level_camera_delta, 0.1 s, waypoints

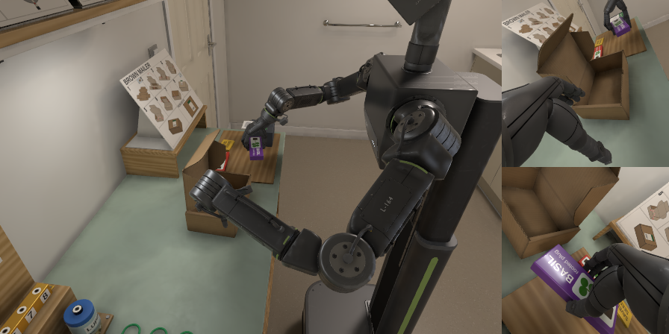R 12 621 1052, 0 100 0, -99 0 -15, 44, tips 13 8 104, 17 66 105, 3 64 105, -11 63 102, -23 61 92. L -88 579 647, 13 98 15, 38 9 -92, 81, tips 13 10 103, 18 -89 104, 3 -89 106, -11 -90 102, -24 -88 86. Base. Camera 1599, 0 56 83, 100 1 0

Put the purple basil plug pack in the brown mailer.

R474498418500497500486t499520497i501489498m500494499r500497500l500500500 L500500500500498500500t500500500i500500500m500500500r500500500l501501500 B500500500
